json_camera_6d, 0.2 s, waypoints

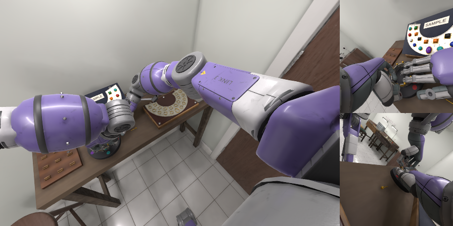R -211 70 605, -28 73 62, -46 47 -76, 30, tips 55 104 74, 27 143 97, 4 153 102, -18 145 97. L -238 123 498, 0 62 79, 100 -5 4, 5, tips 18 -33 106, 20 -61 108, 6 -45 69, -10 -42 61. Base. Head -34 52. Camera 509, 0 -62 -78
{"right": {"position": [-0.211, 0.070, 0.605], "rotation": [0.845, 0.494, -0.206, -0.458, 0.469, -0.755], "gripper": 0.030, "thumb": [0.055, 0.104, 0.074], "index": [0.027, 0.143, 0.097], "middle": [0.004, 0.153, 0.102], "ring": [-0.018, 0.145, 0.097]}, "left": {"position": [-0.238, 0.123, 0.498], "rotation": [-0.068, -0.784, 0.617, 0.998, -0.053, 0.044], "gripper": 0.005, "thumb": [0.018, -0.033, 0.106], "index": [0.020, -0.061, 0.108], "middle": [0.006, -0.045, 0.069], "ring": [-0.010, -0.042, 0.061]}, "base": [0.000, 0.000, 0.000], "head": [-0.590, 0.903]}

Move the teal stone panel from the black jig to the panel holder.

{"right": {"position": [-0.206, 0.073, 0.613], "rotation": [0.855, 0.485, -0.184, -0.444, 0.498, -0.745], "gripper": 0.014, "thumb": [0.055, 0.104, 0.074], "index": [0.034, 0.130, 0.109], "middle": [0.004, 0.153, 0.102], "ring": [-0.017, 0.145, 0.098]}, "left": {"position": [-0.237, 0.126, 0.502], "rotation": [-0.068, -0.783, 0.618, 0.998, -0.053, 0.044], "gripper": 0.005, "thumb": [0.018, -0.033, 0.106], "index": [0.019, -0.061, 0.108], "middle": [0.006, -0.044, 0.073], "ring": [-0.010, -0.041, 0.065]}, "base": [0.000, 0.000, 0.000], "head": [-0.590, 0.903]}
